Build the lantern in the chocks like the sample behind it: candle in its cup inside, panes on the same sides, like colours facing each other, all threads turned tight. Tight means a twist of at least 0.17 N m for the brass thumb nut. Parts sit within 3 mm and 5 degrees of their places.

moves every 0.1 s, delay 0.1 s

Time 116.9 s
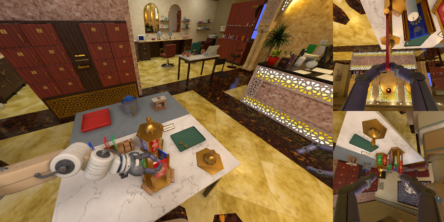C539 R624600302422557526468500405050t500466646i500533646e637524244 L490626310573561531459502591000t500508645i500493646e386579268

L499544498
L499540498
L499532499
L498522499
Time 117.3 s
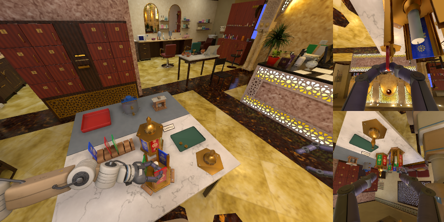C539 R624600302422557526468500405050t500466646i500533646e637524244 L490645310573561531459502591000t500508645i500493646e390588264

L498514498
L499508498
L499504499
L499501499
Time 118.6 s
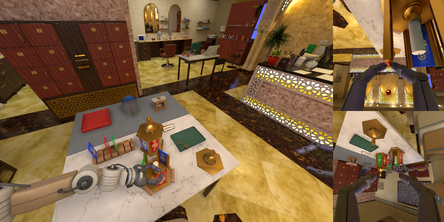C539 R624600302422557526468500405050t500466646i500533646e637524244 L490649310573561532459502591013t500516646i500486646e391590263

L482481510500490500500i500497500
L470488518501483500500
L459495526501477500500
L454498529500474500500
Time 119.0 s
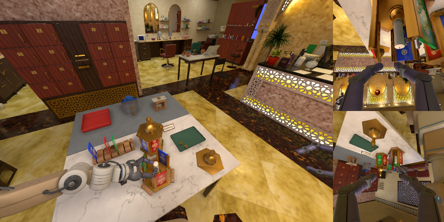C539 R624600302422557526468500405050t500466646i500533646e637524244 L480643317565561546442502581022t500520646i500481646e385588260

L451499532500471500500
L450500533501470500500e494501491
L450501533501471500500
L449501534501471501500
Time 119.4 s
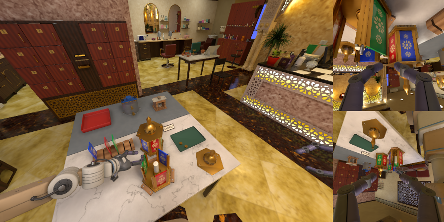C539 R624600302422557526468500405050t500466646i500533646e638524244 L458643332541561568413502550022t500520646i500481646e381588254

L450502534501470501500
L450502534501470501500
L451502533500471501500
L451502534500470500500
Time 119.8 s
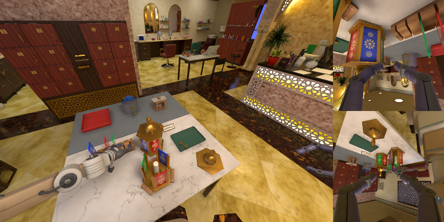C539 R624600302422557526468500405050t500466646i500533646e638524244 L435644347507561579400501509022t500520646i500481646e383590254

L452502534501470500500
L457502530500474501500
L464502525500478501500
L476504517500485501500
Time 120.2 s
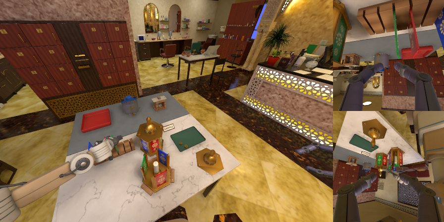C539 R624600302422557526468500405050t500466646i500533646e637524244 L415645361475561576405500469022t500520646i500481646e391592261

L484506511500490501500
L491507506500494500500
L496506503
L498503500501499500500
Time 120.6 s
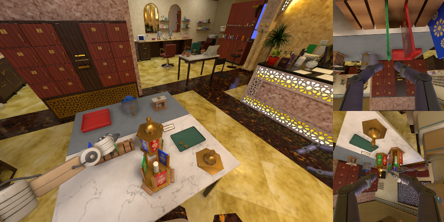C539 R624600302422557526468500405050t500466646i500533646e637524244 L408649366465561571410500456022t500520646i500481646e398592266

L499500499
hold
hold
L499506499t500496500i500505500
L499513499500499500500
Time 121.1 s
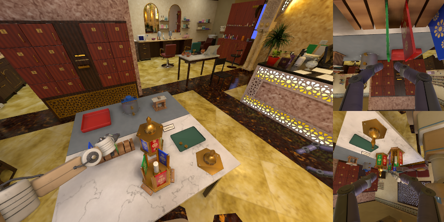C539 R624600302422557526468500405050t500466646i500533646e637524244 L408649366464560572411500455022t500520646i500481646e399593266

L499513498i500505500
L499509498t500496500i500505500
L499505498i500505500
Lt500496501i500505500
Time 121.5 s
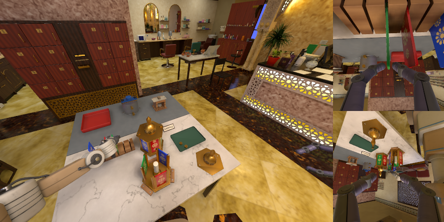C539 R624600302422557526468500405050t500466646i500533646e637524244 L408655366464560571411500454012t500515645i500487647e402594267

Lt500496501i500505500
Lt500496500i500505500
Lt500494500i500505500
L499498499t500494498i500508497
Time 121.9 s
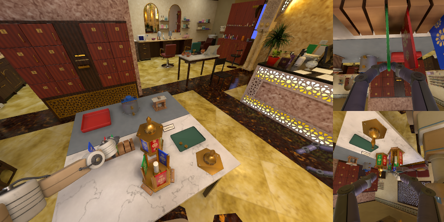C539 R624600302422557526468500405050t500466646i500533646e637524244 L408655366464560571411500455003t500511647i500491647e402594267

L499496499t500486493i500521488
L499493499t500478486i500533477
L499487499t500476485i500535475
L499481499t500476486i500535476
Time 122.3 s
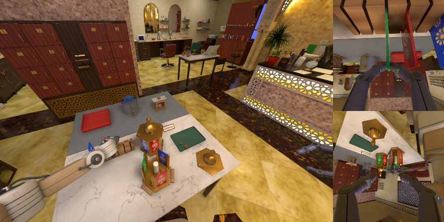C539 R624600302422557526468500405050t500466646i500533646e637524244 L408654366464560571411500455000t500508646i500493646e402594267

L499475499
L499469499
L499460499
L500451499
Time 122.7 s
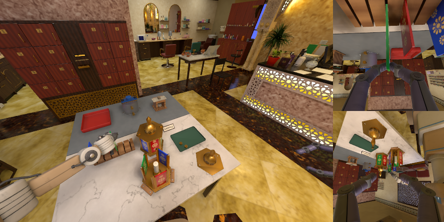C539 R624600302422557526468500405050t500466646i500533646e637524244 L408644366464560571411500455000t500508645i500493646e397592266

L500445498
L500444498
L506452495500501500500
L516466491500503500500
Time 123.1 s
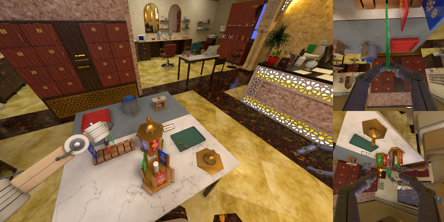C539 R624600302422557526468500405050t500466646i500533646e638524244 L408621366464560571411500455000t500508645i500493646e394590265

L530479485500505500500
L543488478500507500500
L550494474500508501500
L553495474500509500500
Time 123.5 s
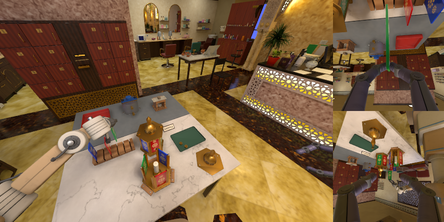C539 R624600302422557526468500405050t500466646i500533646e638524244 L421611359470560574408500462000t500508645i500493646e397592265

L556495472500509500500
L556496472500509500500
L556495472500510500500
L555495472499510499500
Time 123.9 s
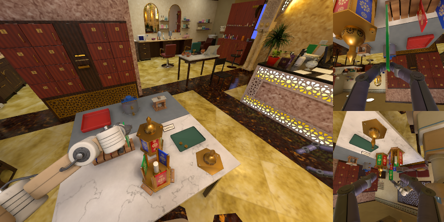C539 R624600302422557526468500405050t500466646i500533646e637524244 L446610348479560577403499475000t500508645i500493646e403594268

L556495472499510499500
L556496472500510500500
L556495472500510500500
L554495473500509500500
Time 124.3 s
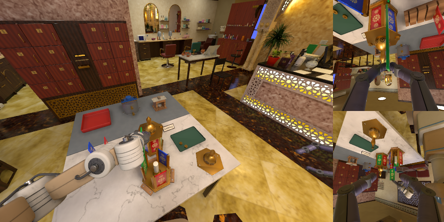C539 R624600302422557526468500405050t500466646i500533646e637524244 L471608337491560579401499489000t500508645i500493646e414594272

L551496474500509500500
L543497478499508499500
L532501483499506499500
L521506488500504500500
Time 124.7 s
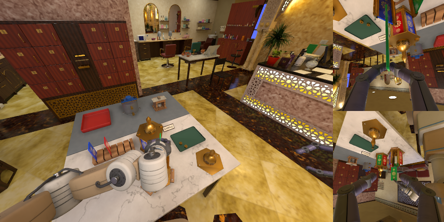C539 R624600302422557526468500405050t500466646i500533646e637523244 L493607327501560580400499502000t500508645i500493646e429593274

L511507493
L505506495
L501503497500501499500
hold
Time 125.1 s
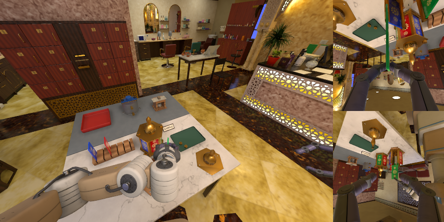C539 R624600302422557526468500405050t500466646i500533646e637523244 L500610323504560580400499506000t500508645i500493646e432592275

hold
L499502499499501500500
L499507500
L498509500500501499500
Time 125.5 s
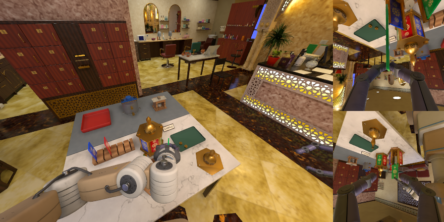C539 R624600302422557526468500405050t500466646i500533646e637523244 L500611323505561579400500507000t500508645i500493646e432593275

L498510499500502499500
L499510499
L499508499
L499504499
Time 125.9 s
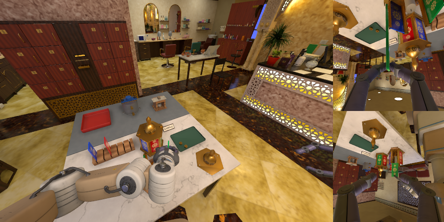C539 R624600302422557526468500405050t500466646i500533646e637523244 L500616324507561579400501509000t500508645i500493646e429593275

hold
hold
hold
L499508498
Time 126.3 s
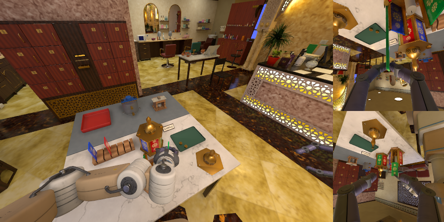C539 R624600302422557526468500405050t500466646i500533646e637523244 L500618324507561579400501509000t500508645i500493646e429592275

L499519498
L499529499
L500536499
L499543498
